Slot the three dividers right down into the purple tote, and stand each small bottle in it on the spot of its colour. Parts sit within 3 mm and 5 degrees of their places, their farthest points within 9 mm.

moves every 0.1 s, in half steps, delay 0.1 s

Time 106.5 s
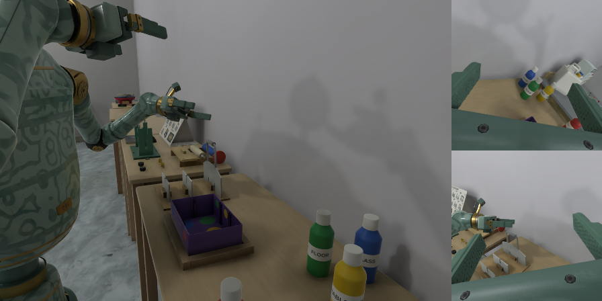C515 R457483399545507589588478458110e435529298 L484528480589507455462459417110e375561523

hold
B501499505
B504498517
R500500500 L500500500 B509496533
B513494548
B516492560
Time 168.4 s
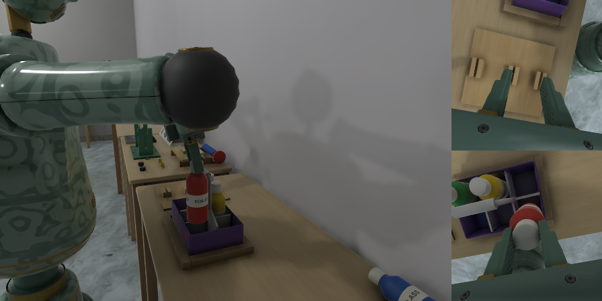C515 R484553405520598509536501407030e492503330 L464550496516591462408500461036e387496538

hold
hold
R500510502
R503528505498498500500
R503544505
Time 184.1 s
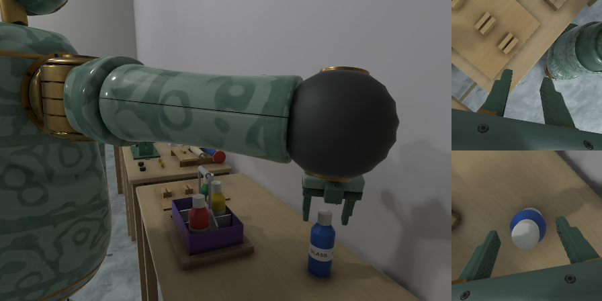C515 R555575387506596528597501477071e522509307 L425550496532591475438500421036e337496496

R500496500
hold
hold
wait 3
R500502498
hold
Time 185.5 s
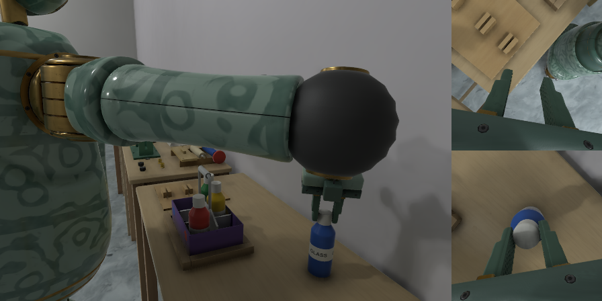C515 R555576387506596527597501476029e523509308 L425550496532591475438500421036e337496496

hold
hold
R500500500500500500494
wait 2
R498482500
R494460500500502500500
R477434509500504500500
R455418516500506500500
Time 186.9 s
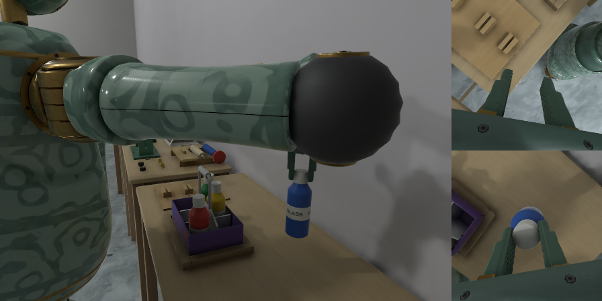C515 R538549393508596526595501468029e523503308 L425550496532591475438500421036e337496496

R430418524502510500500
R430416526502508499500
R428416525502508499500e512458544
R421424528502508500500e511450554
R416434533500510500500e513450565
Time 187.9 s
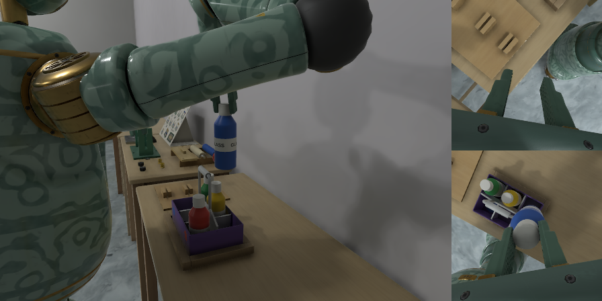C515 R495519411513596525588500453029e528483343 L425550496532591475438500421036e337497496

R402498554500508500500
R406506555502510500500
R412518554502510500500
R431544555500510500500
R452568554500510500500
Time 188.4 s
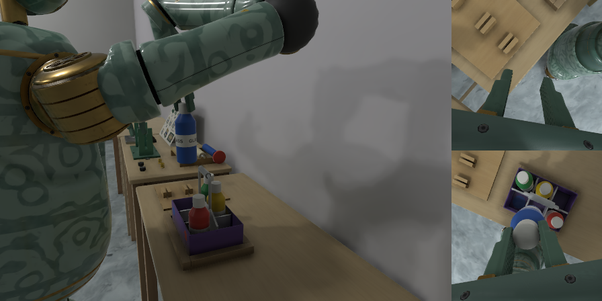C515 R472522425515596524584500445029e521479373 L425550496532591475438500421036e337497496

R478584546500510500500
R499592539502510500500
R509592531502508500500
R510582525500506500500
R508560516
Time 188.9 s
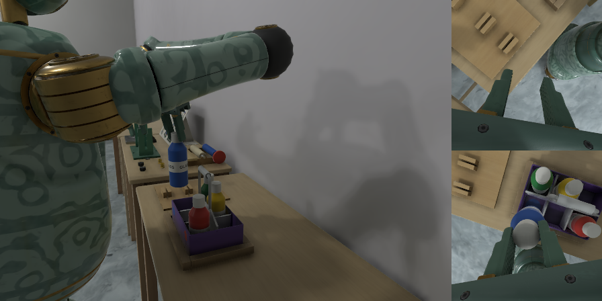C515 R469546436517596523579501438029e519492384 L425550496532591475438500421036e337497496

R506538508
R504518501
hold
hold
hold
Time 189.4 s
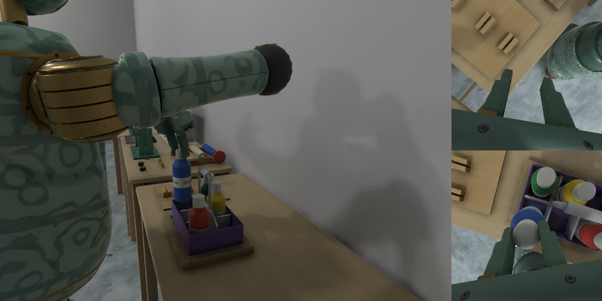C515 R470554438517596522578501438029e520496385 L425550496532591474438500421036e337497496

hold
hold
R500494498
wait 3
R506508500
R513524499500500502500
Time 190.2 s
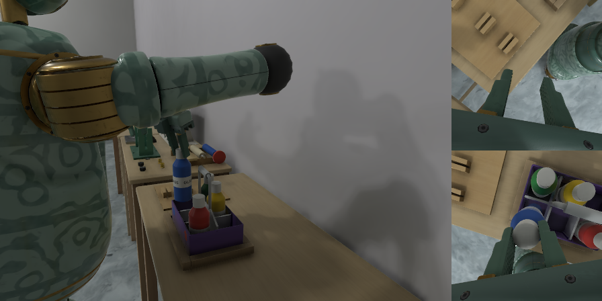C515 R471554438517596522578501438029e520496384 L425550496532591474438500421036e337497496

R511540499
R505552497
R500558498
R499558498
R499546498
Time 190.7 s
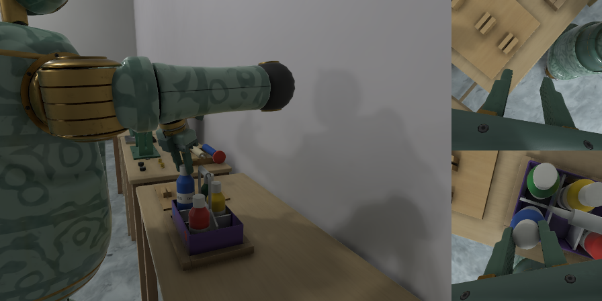C515 R472569438516596522578501437029e521506384 L425550496532591475438500421036e337497496

R499530498
R499512498
R499500498
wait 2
R498498500
R498504500500500500514
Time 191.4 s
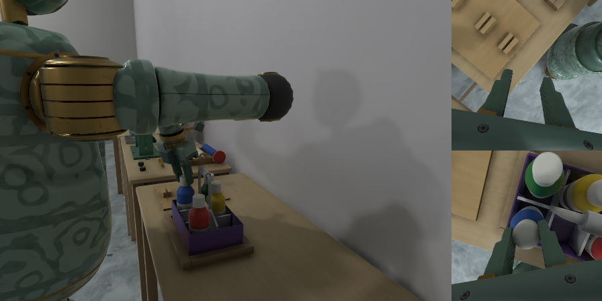C515 R472574438516596522578501437029e521509384 L425550496532591475438500421036e337497496

R500504500
hold
hold
R499498498
R499484498
R498466500
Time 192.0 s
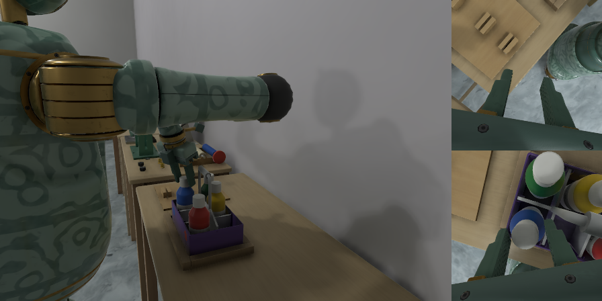C515 R472574438516596522578501438043e521508384 L425550496532591474438500421036e337497496

R500446500
R502432499
R510422492
R517418482500500500521
R527422466
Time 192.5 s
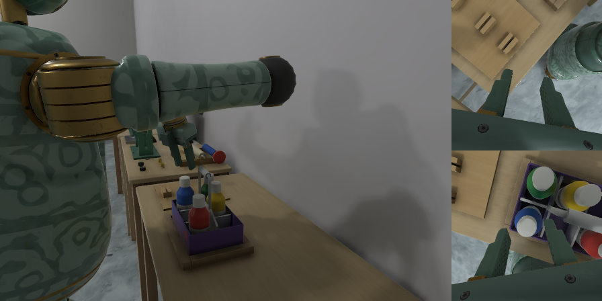C515 R474557437516596522578501438043e522497380 L425550496532591474438500421036e337497496

R532428452
R533438449
R529450451
R517468463
R511482474
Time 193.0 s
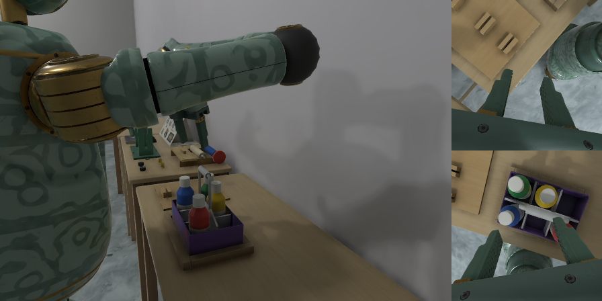C515 R481541425516596522578502438064e527489365 L425550496532591474438500421036e337497496

R505492487
hold
hold
hold
R504510509498500500482
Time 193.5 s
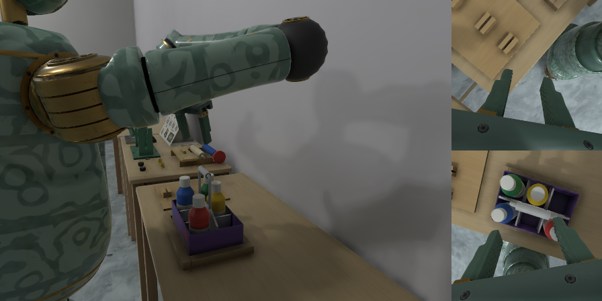C515 R482539423516596522578501438064e527489363 L425550496532591475438500421036e337497496

R507522522
R513538540498500501500
R516550551497500503500
R520558561497500503500
R519560563498500501500
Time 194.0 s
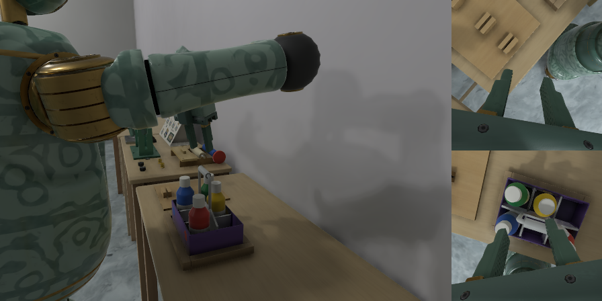C515 R486550434514597519578501437046e526495370 L425550496532591475438500421036e337497496

R517560556498500501500
R512558542498500501500
R508554525
R503550511
R501550504
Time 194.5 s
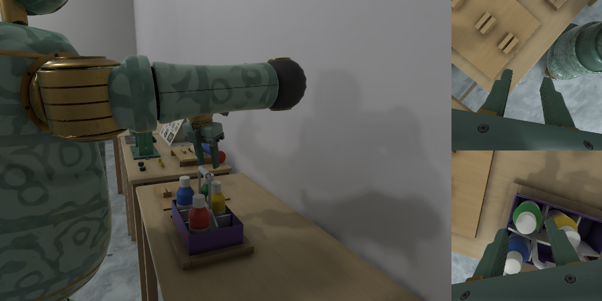C515 R489566444513598517578500437046e524504377 L425550496532591475438500421036e337497496

R500548502
R498542500
R499530498
R500514498
hold
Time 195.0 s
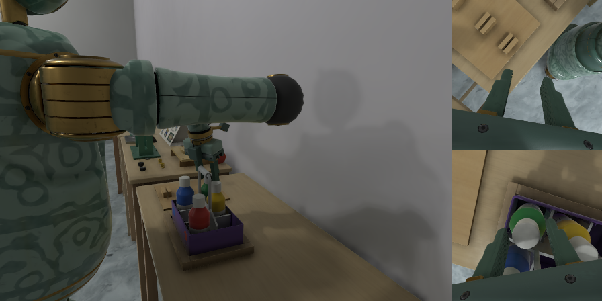C515 R489575444513598517578500437046e524510378 L425550496532591475438500421036e337497496

hold
R498500500500500500478
hold
hold
hold
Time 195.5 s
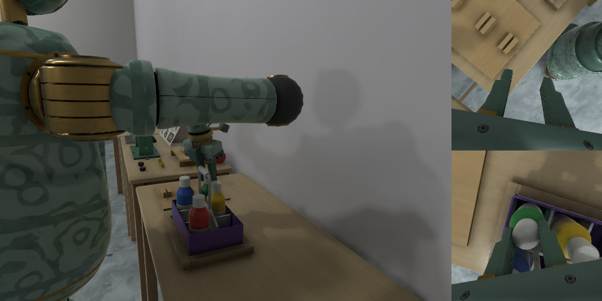C515 R489575444513598517578500437030e524510378 L425550496532591475438500421036e337497496

hold
R499496498500500500494
R496494499
hold
R498494500
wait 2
R498498500
R498500500500500500514
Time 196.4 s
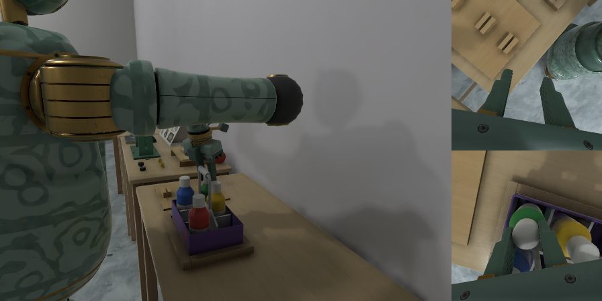C515 R488575444513598517578500437030e524510378 L425550496532591475438500421036e337497496

hold
R499500498
hold
R499498498
R500480500
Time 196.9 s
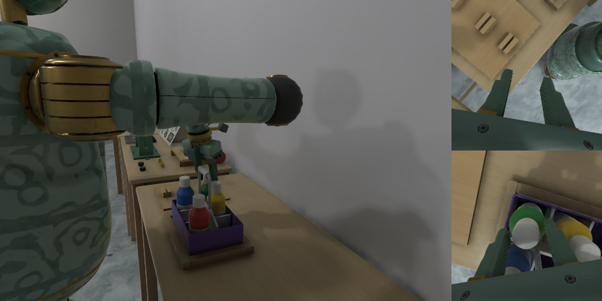C515 R488575444513598517578500437044e524510378 L425550496532591475438500421036e337497496

R500458498
R498434493
R495416486500500500521
R494410466
R491412444
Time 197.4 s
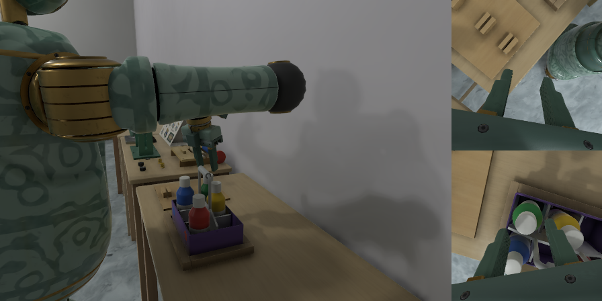C515 R488560442513598517578500437065e525499375 L425550496532591474438500421036e337497496

R492422434
R494434435
R496454450
R498470467
R498486483
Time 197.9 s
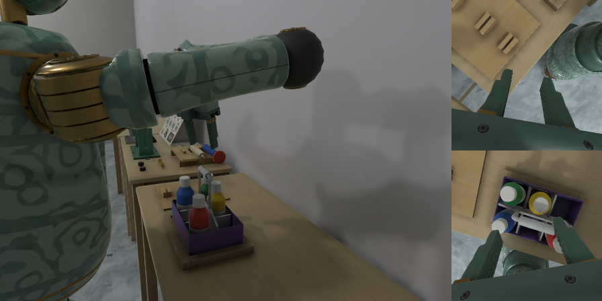C515 R486543427513598517578500438065e528491364 L425550496532591474438500421036e337497496

R500496494
R500500498498500500500
hold
hold
hold
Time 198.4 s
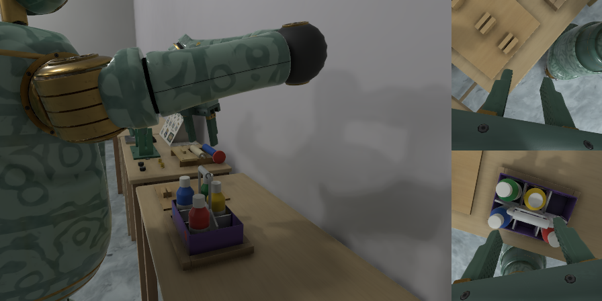C515 R486542426514598516578500438065e527490364 L425550496532591475438500421036e337497496

hold
hold
hold
hold
hold
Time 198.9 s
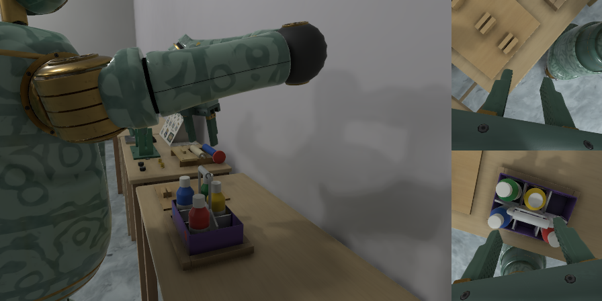C515 R486542426514598516578500438065e527490364 L425550496532591475438500421036e337497496

hold
hold
hold
hold
hold
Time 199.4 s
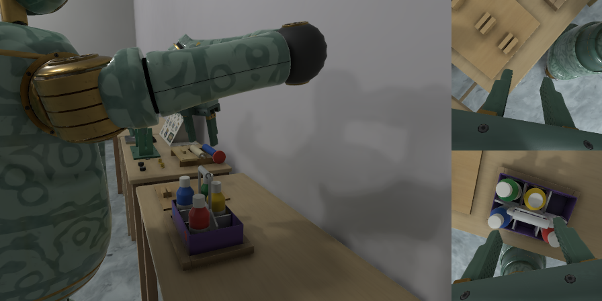C515 R486542426514598516578500438065e527490364 L425550496532591475438500421036e337497496

done
